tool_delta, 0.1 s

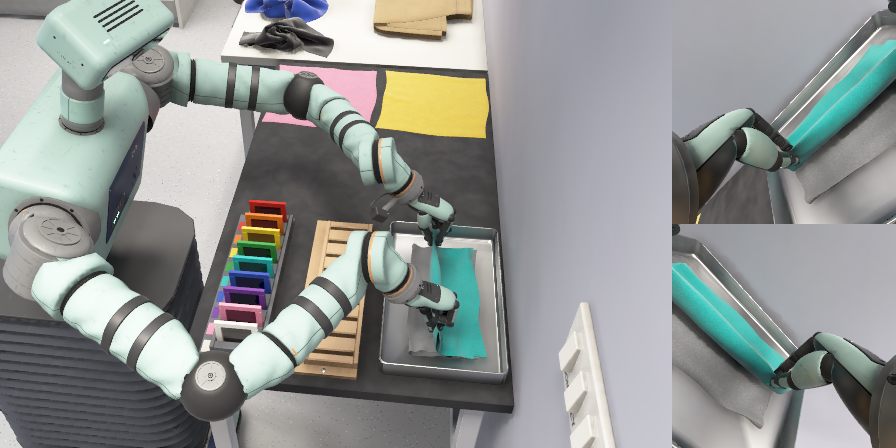R 162 917 707, 9 100 -1, 99 -9 -9, 0, tips 12 33 106, 14 43 105, 6 38 53. L 182 916 901, 10 100 -1, -99 10 10, 0, tips 12 -30 106, 15 -42 105, 6 -37 52. Base. Camera 973, 0 70 72, 100 0 0

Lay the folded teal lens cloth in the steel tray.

R499487511503500500500t502516495i503486494m500500500 L500514512496500500501t501484495i501512495m500500500 B500500500
